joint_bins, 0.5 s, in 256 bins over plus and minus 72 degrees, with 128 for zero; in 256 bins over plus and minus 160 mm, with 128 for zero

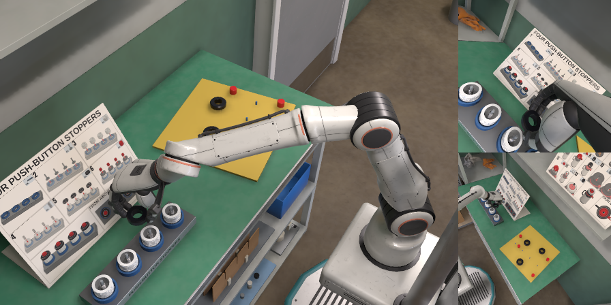R joints -37 20 89 -37 44 29, 640 390 126, 3 0 -100, 98 22 3, 49, tips 21 31 176, 34 101 178, 9 102 178, -14 61 79, -31 59 72. Torso joints 373. Base. Camera 15 884 1201, 38 -56 -74, -83 -56 0

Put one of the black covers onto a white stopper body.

110 146 102 114 146 142 64 128 128 128 128 128 128 128 128 128 128 128 128 128 128 128 128 128 128 128
